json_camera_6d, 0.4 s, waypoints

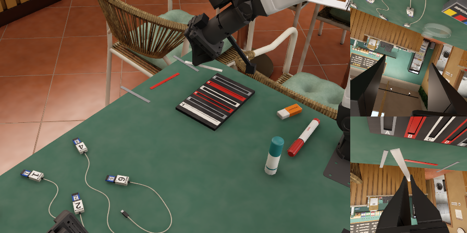R 57 -143 1073, -65 34 68, -26 74 -62, 7. L -180 224 593, -65 -12 75, -63 63 -45, 75. Camera 701, 0 -72 -69
{"right": {"position": [0.057, -0.143, 1.073], "rotation": [0.713, 0.581, 0.392, -0.263, 0.740, -0.619], "gripper": 0.007}, "left": {"position": [-0.180, 0.224, 0.593], "rotation": [0.414, 0.770, 0.485, -0.634, 0.626, -0.454], "gripper": 0.075}}

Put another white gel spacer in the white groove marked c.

{"right": {"position": [0.071, -0.116, 1.053], "rotation": [0.589, 0.763, 0.265, -0.598, 0.632, -0.492], "gripper": 0.006}, "left": {"position": [-0.180, 0.223, 0.593], "rotation": [0.414, 0.771, 0.485, -0.634, 0.626, -0.454], "gripper": 0.075}}
